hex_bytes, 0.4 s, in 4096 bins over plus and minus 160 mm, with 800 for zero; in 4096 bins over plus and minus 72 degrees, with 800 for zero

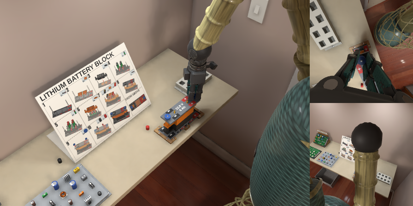R 157 989 937, 0 100 0, 12 0 -99, 20. Camera 1964, 0 75 67, 100 0 0

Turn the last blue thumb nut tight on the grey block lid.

8007FE7F77FF7F5BE9E4A
